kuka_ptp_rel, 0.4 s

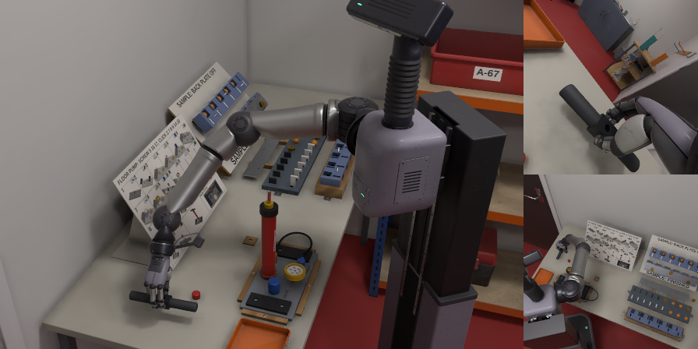R joints 87 25 45 59 -16 -26 -73, 590 -88 53, 0 0 -100, 51 86 0, 22, tips 13 21 104, 20 56 105, 6 56 106, -8 34 50. Torso joints 828. Base. Camera 675 1062 1126, -24 -81 -53, -96 28 0

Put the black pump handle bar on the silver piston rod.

PTP_REL {A1 0.10, A2 -0.02, A3 -0.02, A4 -0.02, A5 -0.01, A6 -0.08, A7 0.07}
GRIP(7.2)
SET_ring({ring_x 0.0, ring_y 2.0, ring_z -2.4})
